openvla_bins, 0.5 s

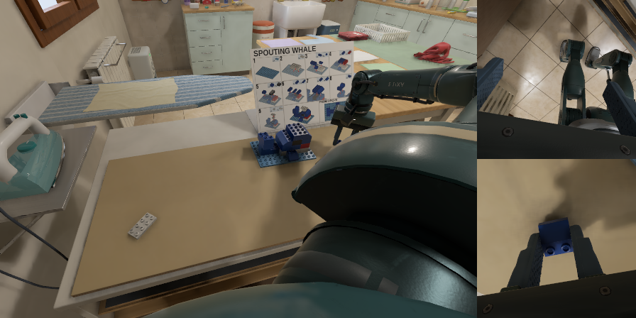R 347 -54 716, 0 73 68, -90 -30 32, 30. L -391 196 56, 0 74 68, 71 -48 52, 110. Base. Head -45 43. Camera 1308, 0 -74 -68

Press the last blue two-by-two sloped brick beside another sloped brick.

117 78 81 129 120 124 45 128 128 128 128 128 128 255 128 128 128 128 128
